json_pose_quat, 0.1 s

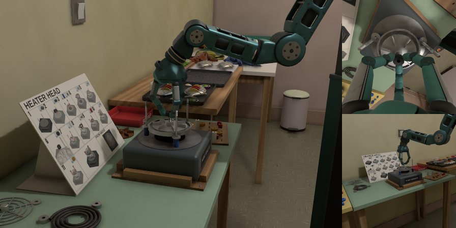R 498 -219 174, -1 0 -100, -76 65 1, 21, tips 0 -20 152, 16 9 152, -16 9 152. Base. Camera 1060 748 517, -48 -82 -30, -87 50 1
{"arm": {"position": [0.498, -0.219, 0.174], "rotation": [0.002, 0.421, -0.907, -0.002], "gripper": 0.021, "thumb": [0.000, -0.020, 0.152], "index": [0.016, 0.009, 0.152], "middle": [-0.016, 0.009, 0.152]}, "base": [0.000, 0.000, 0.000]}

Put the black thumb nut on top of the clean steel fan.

{"arm": {"position": [0.498, -0.218, 0.168], "rotation": [0.002, 0.421, -0.907, -0.001], "gripper": 0.006, "thumb": [0.000, -0.008, 0.146], "index": [0.007, -0.001, 0.146], "middle": [-0.006, -0.001, 0.146]}}
